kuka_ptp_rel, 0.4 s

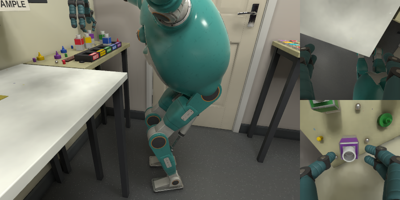R joints 111 95 -86 65 -75 90 130, 520 -579 902, -1 0 -100, 72 70 -1, 56, tips 0 -37 146, 12 36 146, -12 36 146. L joints 141 94 -79 129 -57 98 -22, 357 240 1015, 0 0 -100, 0 -100 0, 126, tips 0 75 145, 12 -74 147, -12 -74 147. Torso joints 364. Base. Camera 210 879 1056, -9 -88 -46, -100 10 1

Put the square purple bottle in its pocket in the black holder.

R: PTP_REL {A1 -3.32, A2 -0.23, A3 -0.62, A4 1.09, A5 0.91, A6 -4.00, A7 0.55}
R: GRIP(40.2)
R: SET_thumb({thumb_x 0.0, thumb_y 5.3, thumb_z 0.1})
R: SET_index({index_x 0.0, index_y -5.1, index_z 0.1})
R: SET_middle({middle_x 0.0, middle_y -5.1, middle_z 0.1})
L: PTP_REL {A1 0.00, A2 0.08, A3 0.00, A4 0.04, A5 0.01, A6 0.00, A7 -0.04}
